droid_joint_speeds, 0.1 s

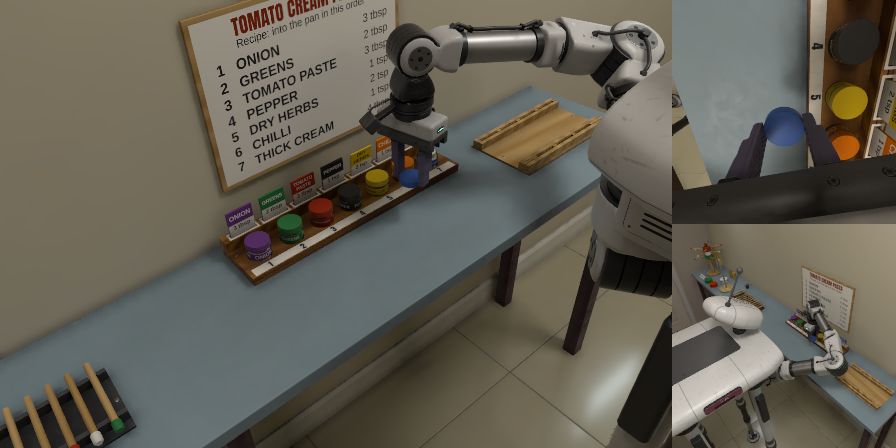R joints 57 108 -70 119 116 -98 147, 617 50 808, 0 0 -100, 98 18 0, 41. Torso joints 365. Base. Camera 16 618 1379, 65 -43 -63, -61 -79 -8

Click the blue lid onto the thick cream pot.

[0.24, 0.07, -0.13, -0.40, -0.05, -0.03, -0.32, 0.71, -0.012, 0.000, 0.000, 0.00]
